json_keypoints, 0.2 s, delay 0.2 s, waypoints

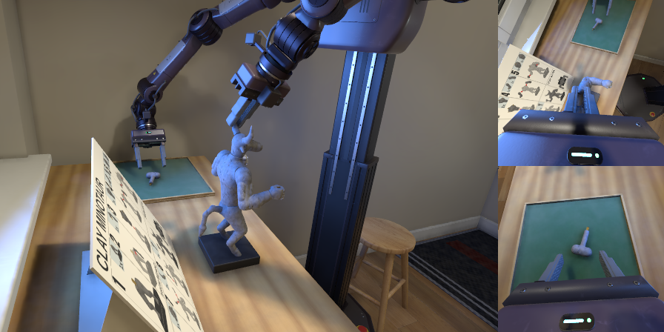R 350 -514 49, 29 58 -76, 89 -46 -1, 69. L 463 -71 308, 10 -54 -84, -95 19 -24, 11. Base. Camera 1006 368 474, -76 -55 -36, -61 79 8
{"right": {"points": [315.3, -583.3, 140.8, 310.7, -493.7, 49.4, 390.0, -534.7, 48.8]}, "left": {"points": [450.9, -6.3, 409.0, 448.4, -67.6, 304.7, 478.2, -73.5, 312.1]}, "base": [0.0, 0.0, 0.000]}

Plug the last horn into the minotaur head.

{"right": {"points": [314.6, -583.1, 141.4, 310.5, -493.7, 49.8, 389.5, -535.1, 49.4]}, "left": {"points": [451.8, -4.2, 408.0, 454.7, -66.6, 305.0, 473.8, -70.4, 309.8]}, "base": [-0.1, -0.1, 0.000]}
